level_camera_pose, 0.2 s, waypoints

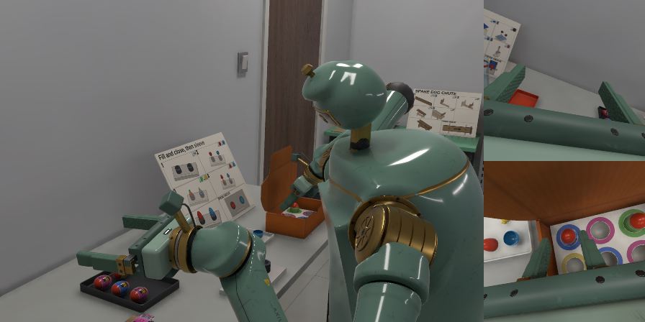R 160 561 1659, -54 80 24, 45 3 89, 42. L -197 327 781, -93 7 37, 36 -13 92, 110. Base. Camera 650, 1 24 97, 100 -2 0
R540640665446580524545503589042 L451582445407507537536487592110 B500500500

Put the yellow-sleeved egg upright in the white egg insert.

R538631656445582516550518585042 B500501501
